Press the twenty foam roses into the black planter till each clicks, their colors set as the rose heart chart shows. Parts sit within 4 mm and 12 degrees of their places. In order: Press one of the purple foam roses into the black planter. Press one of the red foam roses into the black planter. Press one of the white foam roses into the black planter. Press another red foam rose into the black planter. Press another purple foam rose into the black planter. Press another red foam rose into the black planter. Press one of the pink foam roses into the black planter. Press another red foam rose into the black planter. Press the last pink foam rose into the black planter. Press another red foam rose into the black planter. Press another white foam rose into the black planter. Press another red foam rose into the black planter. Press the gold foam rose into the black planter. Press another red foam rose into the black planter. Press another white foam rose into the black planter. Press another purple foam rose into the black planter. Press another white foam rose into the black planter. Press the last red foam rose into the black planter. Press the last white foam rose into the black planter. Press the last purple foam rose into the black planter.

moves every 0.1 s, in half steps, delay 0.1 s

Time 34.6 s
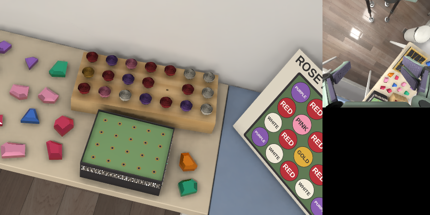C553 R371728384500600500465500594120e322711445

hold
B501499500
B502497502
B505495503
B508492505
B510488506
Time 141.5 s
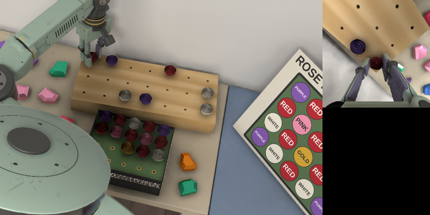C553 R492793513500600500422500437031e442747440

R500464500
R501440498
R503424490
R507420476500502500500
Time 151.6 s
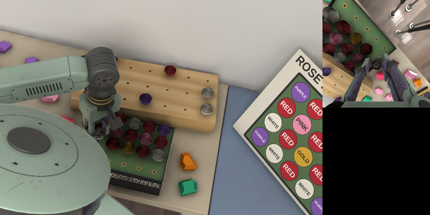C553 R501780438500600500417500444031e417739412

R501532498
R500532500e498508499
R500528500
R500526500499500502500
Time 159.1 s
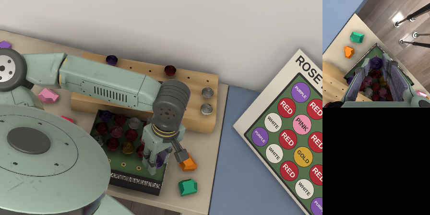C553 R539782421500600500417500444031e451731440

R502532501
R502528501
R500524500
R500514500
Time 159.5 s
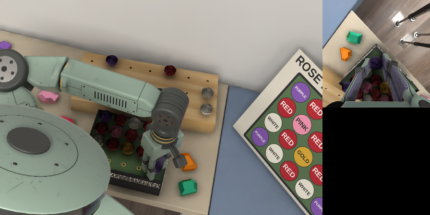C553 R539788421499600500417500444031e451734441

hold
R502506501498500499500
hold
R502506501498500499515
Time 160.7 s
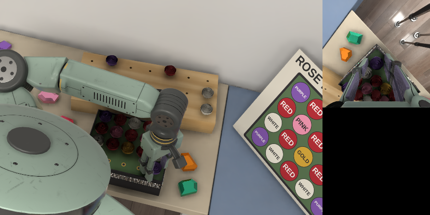C553 R539788421500600500417500444042e451734441

R506438510
R516432523499498502500
R535450551
R554470575500496500500
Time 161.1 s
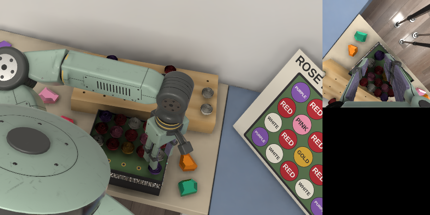C553 R541776424500600500418500443042e453730440

R562490592500496500500
R567498597500496500500
R567502599
R567502597503496499500
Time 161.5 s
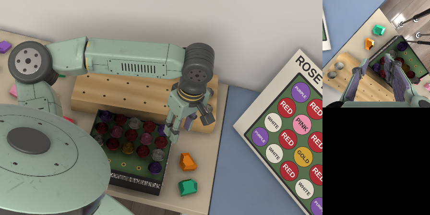C553 R554773443499600499419499441042e464729445

R568502598
R568504598503496499500
R565512595503496499500
R561522591503496499500
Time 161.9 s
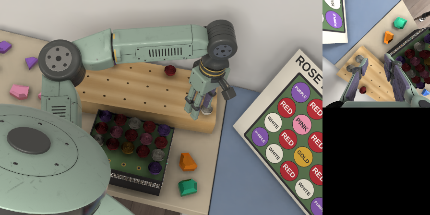C553 R567773463499600499421498439042e479731449

R545544566
R526562538504498498500
R510556515504498498500
R504538505
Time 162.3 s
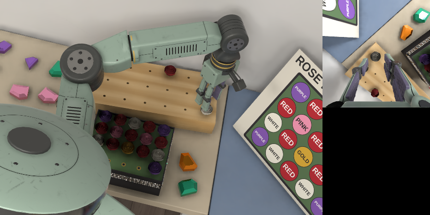C553 R575783474500600499422499438042e490736451

R502520501
hold
hold
hold
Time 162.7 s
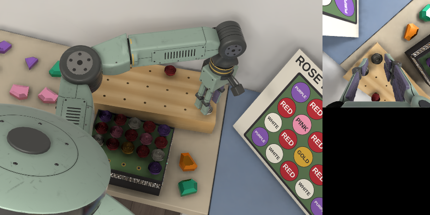C553 R576786475500600500422500437042e489738452

hold
R499516497
R499530497
R499534497
R500526500500498500481
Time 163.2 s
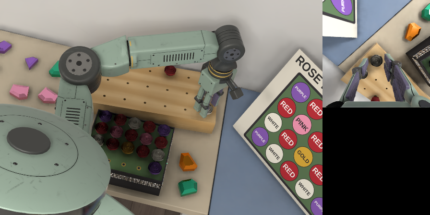C553 R576790474500600500422500437042e489740452

R500516500
hold
hold
hold
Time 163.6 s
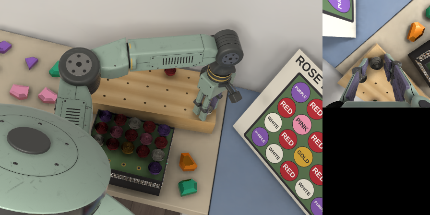C553 R576793474500600500423500437042e488741453

hold
hold
R500496500
R500488500
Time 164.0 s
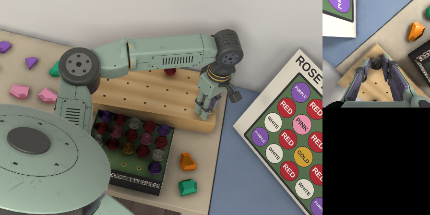C553 R576793474500600500423500437032e488741453

R500466500
R498442499
R494424494500502500500
R487420486
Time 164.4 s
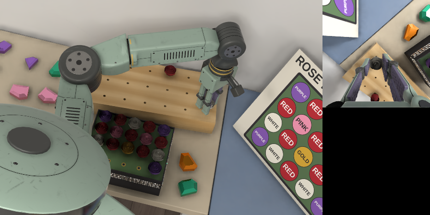C553 R575786474500600500423500437031e489738452

R469434466500502500500
R451454446500504500500
R438476432
R434492427
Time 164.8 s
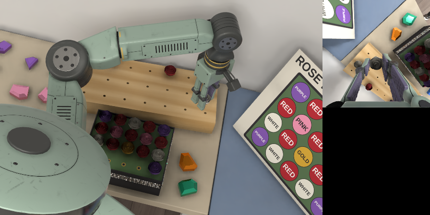C553 R570773468501600501421501438031e483731449

R430500425496502502500e425488482
R430502422496504502500
R431500423497504501500
R430502422499504502500
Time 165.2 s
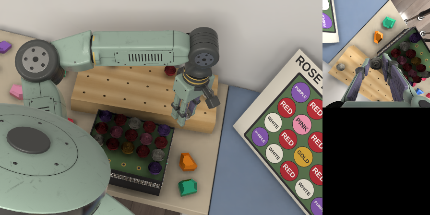C553 R554772450500600501420501440031e467729445

R429500424
R430502425497502501500
R431502423497504501500
R432506426
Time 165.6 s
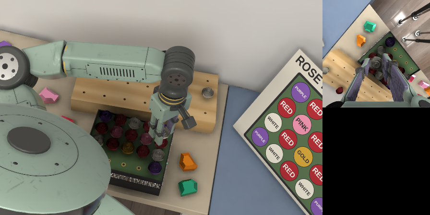C553 R540772435501600501419501442031e453729440

R444520437
R459536455497502501500
R479538476
R493530492
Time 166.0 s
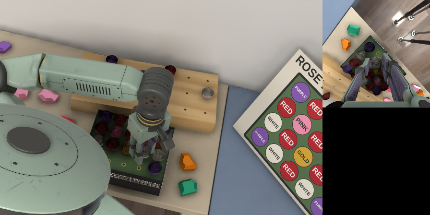C553 R529777423500600501418500443031e442732435

R499518497
hold
R500500500
hold
hold
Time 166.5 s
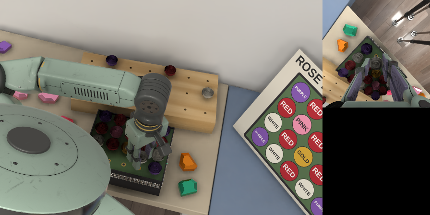C553 R529780423500600500418500443031e441735435

hold
R500504500
R497510501
R497520501500502500500
R500526500
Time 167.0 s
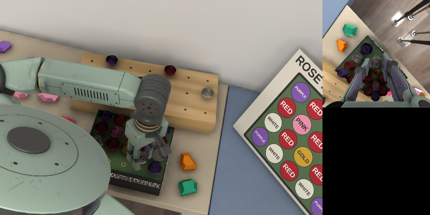C553 R529781423500600500417500444031e441735435

R501530498
R502534501
R502530501
R502524501
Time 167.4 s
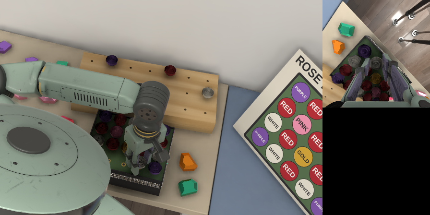C553 R529787423500600500417500444031e440738436

R500516500
hold
hold
R500504500500500500514
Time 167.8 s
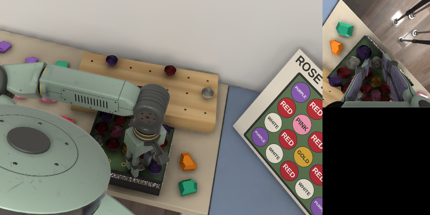C553 R529789423500600500417500444031e440739437

R500502500500500500511
hold
hold
R500498500
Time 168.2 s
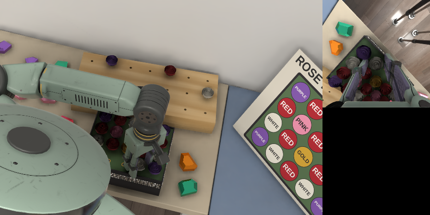C553 R529789423499600500417499444043e441739437

R500494500e496492495
R500476500
R501456503
R505440515500498500500
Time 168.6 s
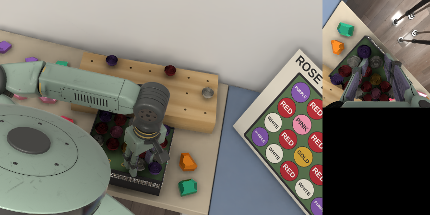C553 R529786423500600500417500444043e440737436

R509438533
R517454563500498500500
R522478589500498500500
R525494605500496500500
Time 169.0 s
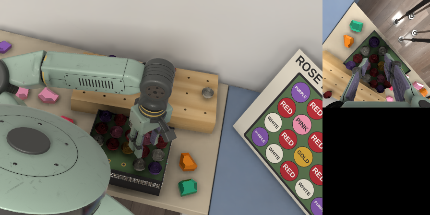C553 R531775432500600500418500443042e443734436

R525500607
R526502610
R528502611503498499500
R527502608503496499500
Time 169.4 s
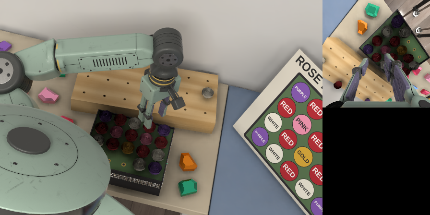C553 R536775451500600499419499442042e449736441

R525502607
R526502610502496501500
R528502611
R527502608503498499500
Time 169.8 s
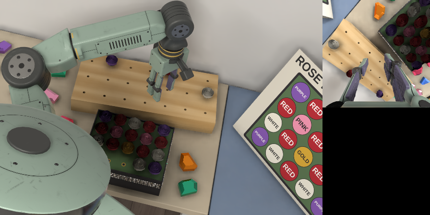C553 R541775474500600499420499440042e459737446

R525504607503498499500
R526508610503496499500
R526516603
R520536577504498500500
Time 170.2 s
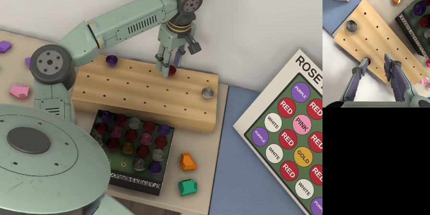C553 R548775498500600498421499438042e473738450

R512556546504498500500
R505554524
R501538510
R500518500
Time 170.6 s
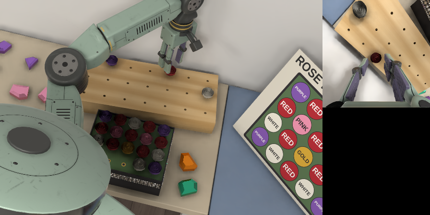C553 R550785507500600499422499437042e481742453

hold
hold
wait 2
R502514501
R503530499500498500500
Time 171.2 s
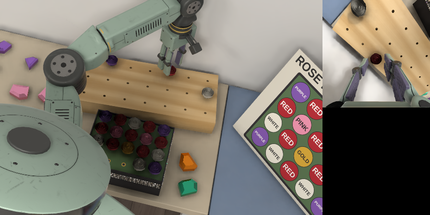C553 R550786507500600500422500437043e480744453

R501534498
R500526500500500500481
R500514500
R500508500
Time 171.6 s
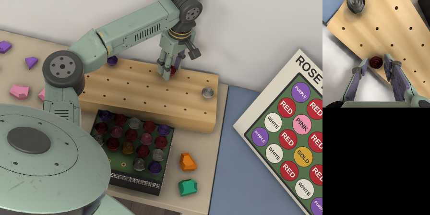C553 R550792507500600500422500437041e479746453

hold
R500502500
hold
hold
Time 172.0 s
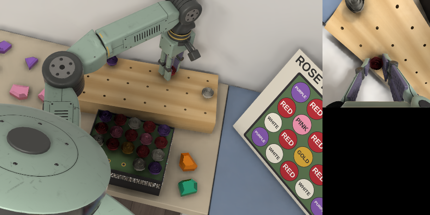C553 R550793507500600500422500437031e479747453

R500498500
R500490500
R500466500
R501440498
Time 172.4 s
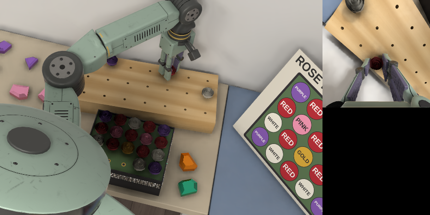C553 R550792507500600500422500437031e479746453

R496422491
R491418476500502500500
R481430449
R471450423499502502500
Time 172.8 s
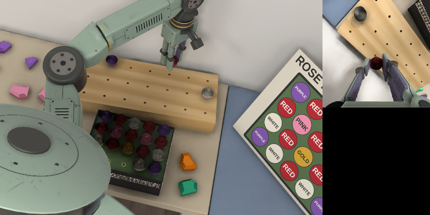C553 R549778505500600500422500437031e479739452

R464474407499502502500
R460490398497504501500
R461500396
R460502394
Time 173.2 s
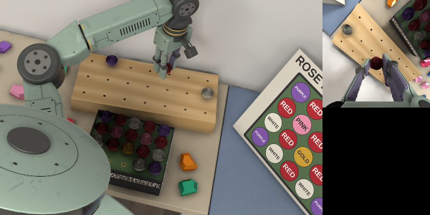C553 R544771490500600502421501438031e465735447

R461500396497502501500
R460500394497504501500
R460500394
R460502394496504500500
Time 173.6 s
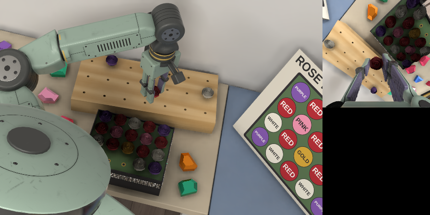C553 R534771466500600501420501440031e451735441

R460502394e447496464
R461500396497502501500
R460502394497502501500
R461508396497504501500
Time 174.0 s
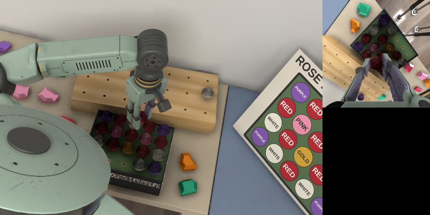C553 R526771444500600501419501442031e440734434

R469524417
R479538441497502501500
R489540468
R495532488
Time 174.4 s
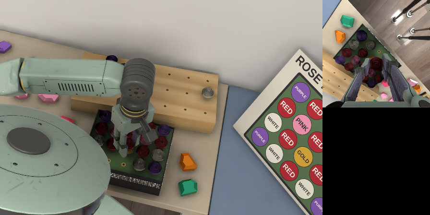C553 R520775427500600501417500443031e432736429

R499516497
R501506498
hold
hold
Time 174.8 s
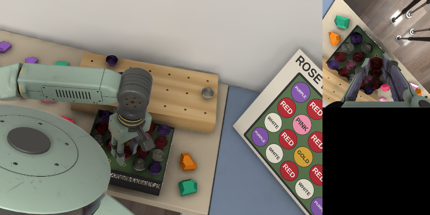C553 R519779425500600500417500444031e431738429

hold
R500504500
R500510500
R500518500
R500526500
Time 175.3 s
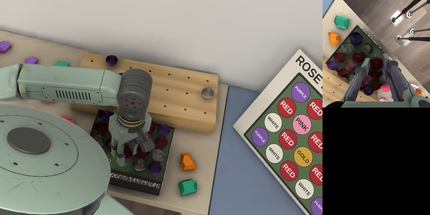C553 R519780425500600500417500444031e431738429

R500530500
R500534500
R500530500
R500524500
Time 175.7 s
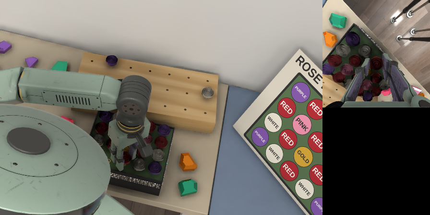C553 R519786425500600500417500444031e431741430

R500514500
hold
hold
R499504502498502499515e498498496
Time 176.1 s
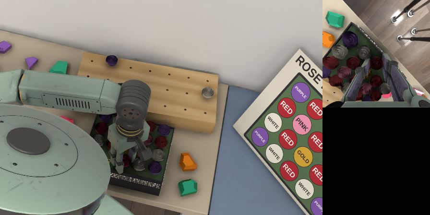C553 R519789425500600500417500444031e430742430

R501502503498502499511
R501500503500500500500
R500498500
hold
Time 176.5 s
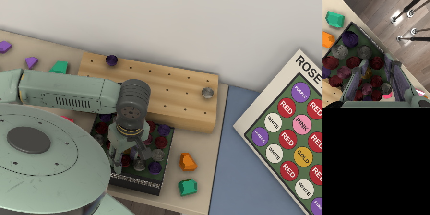C553 R519789425500600500417500444042e430742430

R500494500
R500476500
R502454501
R508438507
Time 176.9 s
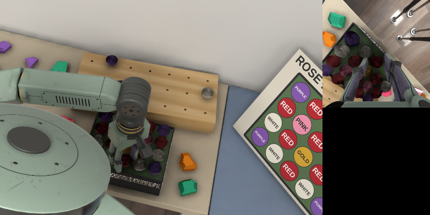C553 R519786425500600500417500444042e430741429

R518434520500498500500
R541448545
R562468568500498500500
R573490582500498500500
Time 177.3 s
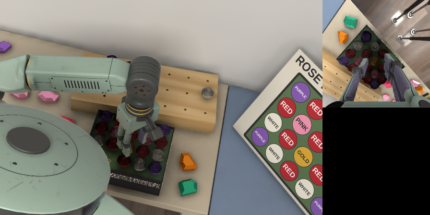C553 R523775429500600500418500443042e435734431

R575498583500496500500
R577502586
R579502587503496499500
R577502586
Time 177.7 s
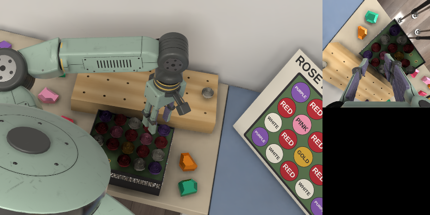C553 R539773446500600499419499442042e451732440

R577500586503498499500
R577502586503498499500
R576504584503496499500
R576502584
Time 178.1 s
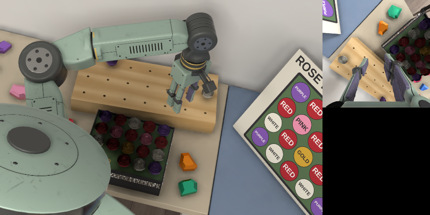C553 R556773466499600499420499440042e468732447

R578504585503498499500
R575512585503498499500
R569524580503496499500
R552544558
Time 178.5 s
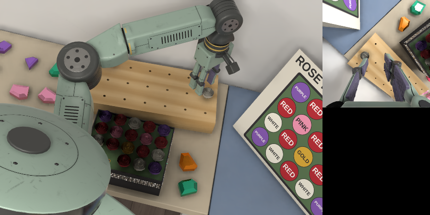C553 R572774483499600499421498438042e488734450

R529560530504498498500
R511558513
R503540506
R502520501
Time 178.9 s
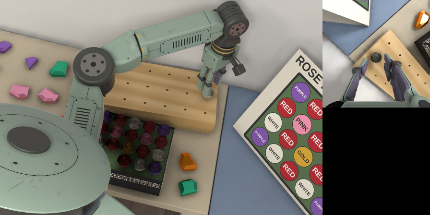C553 R577784489500600500422500437042e497739452

R500506500
hold
hold
hold
R501516498
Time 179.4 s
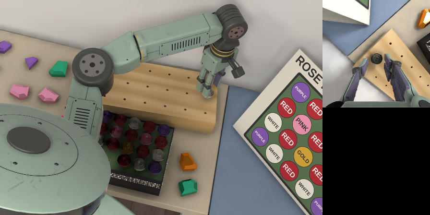C553 R577786489500600500422500437042e496740452

R499530497
R499536497
R500528500500500500481
R500516500
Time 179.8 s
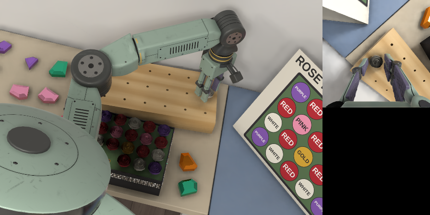C553 R577791489500600500422500437042e495742453

R500508500
hold
hold
hold
